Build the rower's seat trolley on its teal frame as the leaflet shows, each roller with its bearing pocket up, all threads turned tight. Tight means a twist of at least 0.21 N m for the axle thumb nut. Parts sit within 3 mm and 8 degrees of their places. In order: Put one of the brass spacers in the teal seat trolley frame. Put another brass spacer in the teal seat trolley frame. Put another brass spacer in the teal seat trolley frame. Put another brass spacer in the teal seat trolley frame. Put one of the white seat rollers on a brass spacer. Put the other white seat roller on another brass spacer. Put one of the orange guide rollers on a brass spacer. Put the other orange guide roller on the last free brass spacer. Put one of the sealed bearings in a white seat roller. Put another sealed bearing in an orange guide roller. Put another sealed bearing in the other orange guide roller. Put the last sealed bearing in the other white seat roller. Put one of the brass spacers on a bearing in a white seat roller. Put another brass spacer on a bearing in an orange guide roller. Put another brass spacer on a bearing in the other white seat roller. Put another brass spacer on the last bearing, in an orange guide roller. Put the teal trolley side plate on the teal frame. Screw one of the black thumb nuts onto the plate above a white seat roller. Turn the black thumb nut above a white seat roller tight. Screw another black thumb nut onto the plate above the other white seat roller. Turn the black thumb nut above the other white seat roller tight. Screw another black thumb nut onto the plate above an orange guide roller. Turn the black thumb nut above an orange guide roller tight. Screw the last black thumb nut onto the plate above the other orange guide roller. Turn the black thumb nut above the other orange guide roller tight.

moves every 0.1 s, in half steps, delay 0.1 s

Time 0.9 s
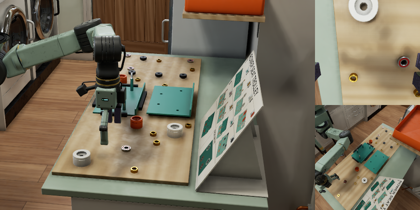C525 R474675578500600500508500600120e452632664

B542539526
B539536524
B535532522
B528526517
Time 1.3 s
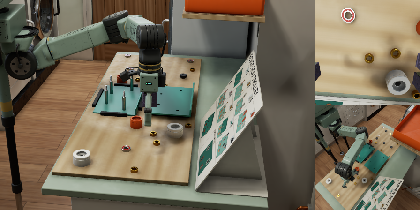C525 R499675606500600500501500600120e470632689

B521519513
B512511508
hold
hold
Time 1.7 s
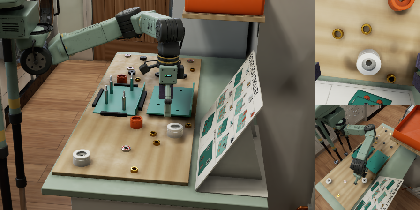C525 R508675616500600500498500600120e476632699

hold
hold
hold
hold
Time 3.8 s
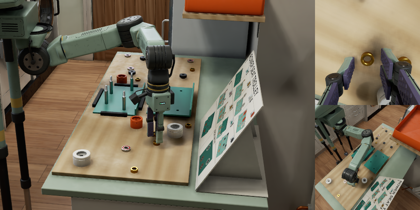C525 R500692601500600500468500595037e478638688

R500512500
R500506500
R500502500
hold
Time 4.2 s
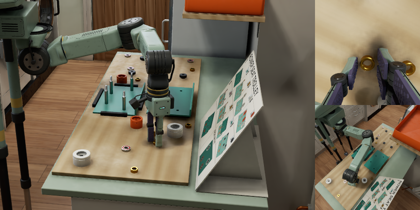C525 R501694601500600500468500595020e478639688

hold
hold
hold
R496476507
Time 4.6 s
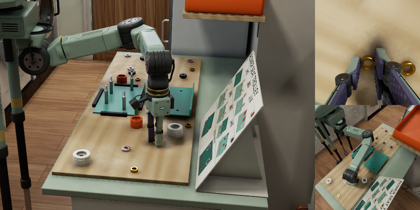C525 R501694601500600500468500595019e478639688

R492452519500498500500
R480446546500490500500
R467456571500484500500
R462464584499482502500
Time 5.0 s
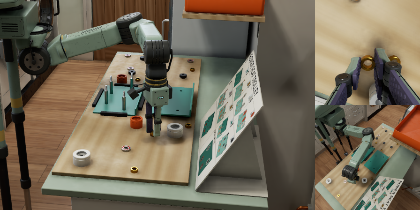C525 R496684610501600499462501592019e476633698

R459468591501480503500
R459472596501480503500
R459472594501480503500
R458472593503480504500
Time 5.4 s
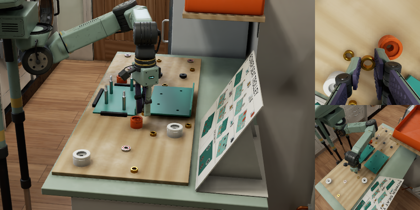C525 R489679628501600499450502587019e470628719

R457472595504480502500
R456474597502480501500
R457478595501480503500
R463490582501482503500
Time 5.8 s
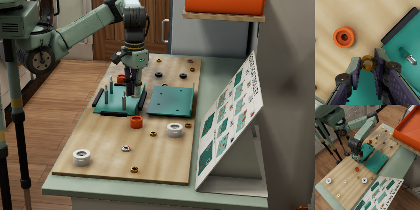C525 R479673648501600499438501578019e459626738

R473500565501486503500
R485506537502492501500
R494508515
R498506504
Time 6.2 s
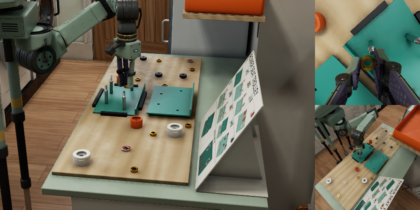C525 R475673659500600500431501573019e454627746

hold
R500500500
hold
R499502497
R492510494e499494497
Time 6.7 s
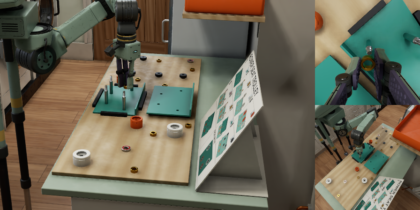C525 R474673660500600500431500573019e454627746

R487518491500498500500
R488524493
R495530497
R500534500
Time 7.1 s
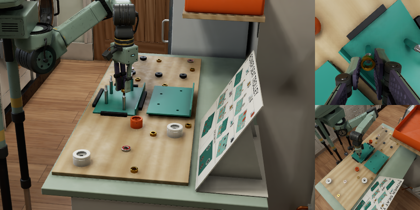C525 R472678658500600500431500572019e454627746

R500536500
R500544500
R500552500
R500548500
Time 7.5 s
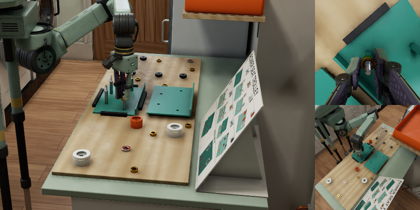C525 R472687658500600500431500572019e456631747

R500536500
R500520500
hold
hold
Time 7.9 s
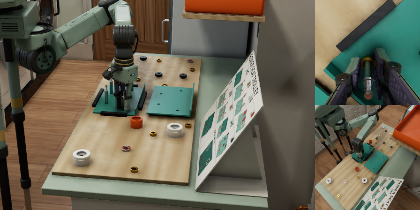C525 R472693658500600500431500572019e456633747

R500500500500500500510
hold
hold
hold
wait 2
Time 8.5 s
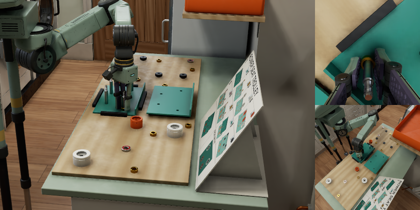C525 R472693658500600500431500572026e456633747

R500496500
R500472500
R500442500
R501420498
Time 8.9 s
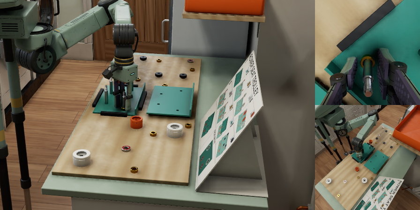C525 R472689658500600500431500572029e455630747

R501414489500498500508
R504432466502492501500e523484460
R508462438501486503500e543494439
R513490412499482502500e549490420
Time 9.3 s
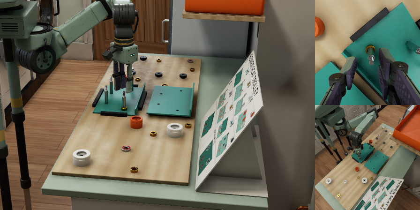C525 R473673651499600500427500568037e459626739

R515506399500478500500e559508405
R513514394501478498500e556512398
R514518392500478500500e543504398
R515516390498478499500e542518395
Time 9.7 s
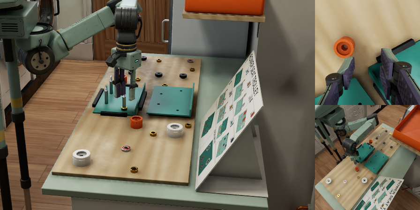C525 R476674631499600501418499557037e470627717

R513518394499478497500e534524401
R514520392498478499500
R514520392498478499500
R514518392499478497500
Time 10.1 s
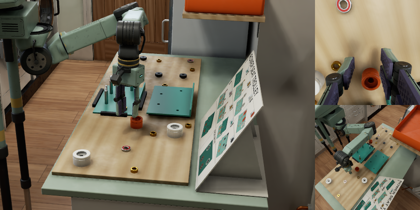C525 R479678605499600501409499541037e475630694

R515518390499478497500
R515518390498478499500
R516520393498478499500
R515520395496480498500
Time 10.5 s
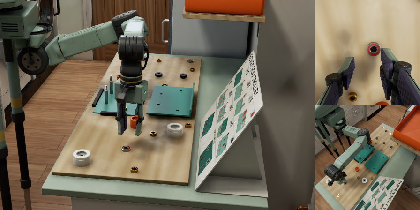C525 R482682585499600501404498527037e473632670

R514518397497480496500
R512524409499482497500
R510528430498486499500
R507524461498492499500
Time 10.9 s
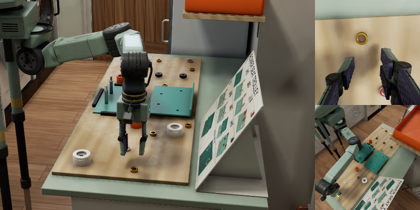C525 R484686564499600501401499513037e467637650

R502518488
R501510498
hold
hold
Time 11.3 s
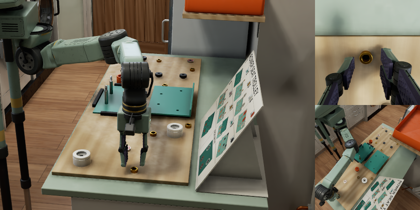C525 R485689561499600500401499511037e467638649

hold
R502514501499500497500
R503526499
R503528499
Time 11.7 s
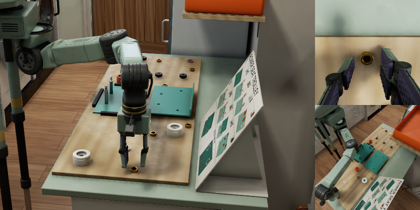C525 R485692561500600500401500511037e467639650

R501520498500500500473
R500512500
hold
R500502500
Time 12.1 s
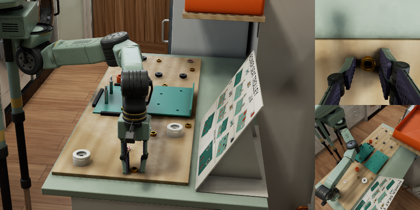C525 R485695561500600500401500511027e468641650

hold
R500500500
hold
hold
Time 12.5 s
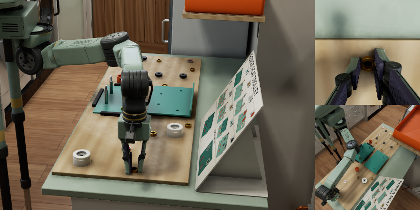C525 R485695561500600500401500511019e468641650

hold
R497476510
R493452521
R486450552
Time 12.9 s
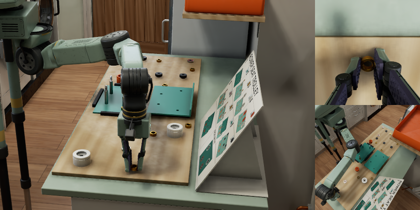C525 R485690563501600500401501511019e468638652

R479466582
R475478598
R474482601
R472484605
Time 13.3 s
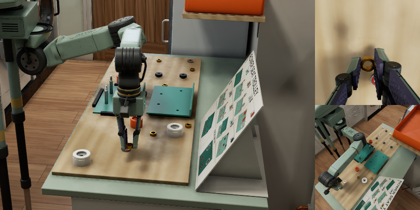C525 R479683585501600499401502511019e474631673

R471484607
R471484607e511508599
R472482605e508516597
R472484605e498508598
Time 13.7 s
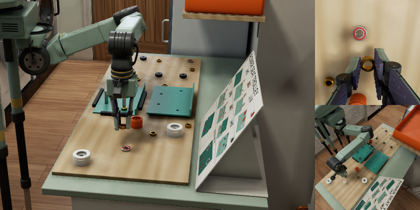C525 R474680606501600499401501511019e476631696

R472484605
R472484605
R472484605
R472484605
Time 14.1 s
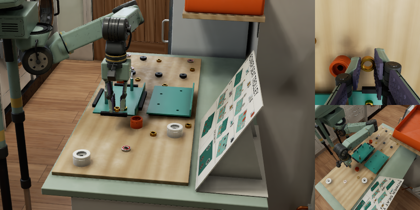C525 R467677628501600499401501511019e471630718

R472484605
R472484605e449500600
R472484605e442502596
R472486605
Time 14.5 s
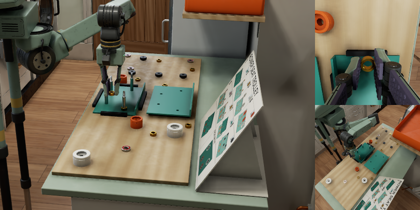C525 R461673651501600499401501511019e461631740

R473490603
R477496590e435516576
R481500574e429498566
R488506544e445486539
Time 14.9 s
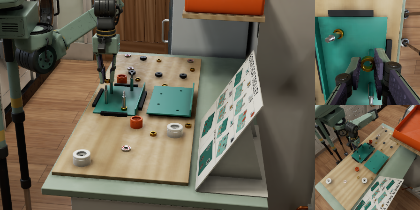C525 R456672671501600499401501511019e447635758

R496508516e469484515
R501506503
R500502500
hold
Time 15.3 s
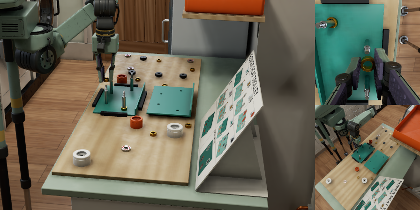C525 R456673673500600500401500511019e443633760

hold
R501510489
R501520480
R501526485
R500528496
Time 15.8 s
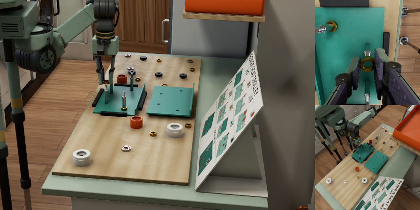C525 R456676670500600500401500511019e445633758

R498532499
R500538500
R500546500
R500550500
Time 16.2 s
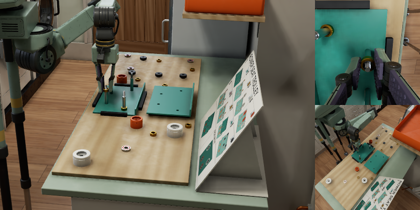C525 R456684670500600500401500511019e446636759

R500548500
R500538500
R500520500
hold
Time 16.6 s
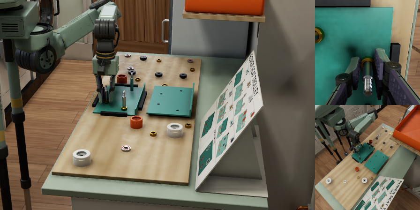C525 R456693670500600500401500511019e447640760

hold
R500500500500500500510
hold
hold
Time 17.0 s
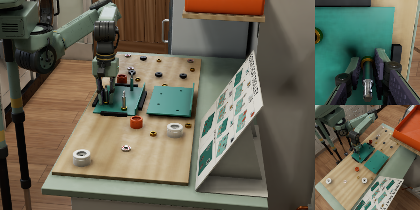C525 R456693670500600500401500511025e447640760

hold
R500496500
R500474500
R500446500
